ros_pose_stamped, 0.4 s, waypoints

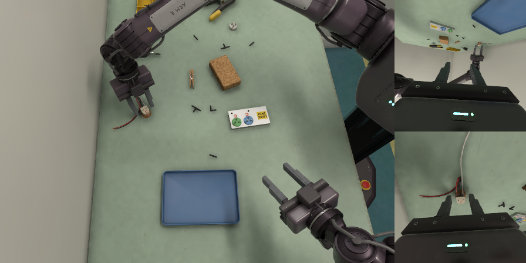R 480 -573 832, 9 33 -94, -96 27 1, 42. L 438 -142 997, -25 -87 -42, 96 -27 -1, 47. Base. Camera 695 -147 1674, -29 -27 -92, -68 74 0
right_pose: {position: {x: 0.4799, y: -0.5729, z: 0.8322}, orientation: {x: -0.593, y: 0.786, z: 0.107, w: 0.137}}
right_gripper: {position: 0.0419}
left_pose: {position: {x: 0.4379, y: -0.1418, z: 0.9968}, orientation: {x: 0.673, y: 0.509, z: -0.430, w: 0.321}}
left_gripper: {position: 0.0475}
base: {forward: 0.0000, left: 0.0000, turn_left: 0.000}

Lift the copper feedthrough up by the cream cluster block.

right_pose: {position: {x: 0.4809, y: -0.5717, z: 0.8281}, orientation: {x: -0.593, y: 0.786, z: 0.106, w: 0.137}}
